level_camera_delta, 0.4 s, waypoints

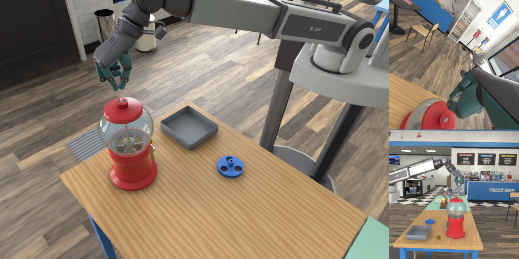R -185 421 607, 0 100 0, -83 0 -56, 0, tips 15 38 122, 17 53 120, 6 37 87, -9 31 78, -18 32 70. Base. Camera 835, 2 68 73, 100 -3 0

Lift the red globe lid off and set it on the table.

R494529533500496500513t500486500i498518503m500500500r500500499l500500501
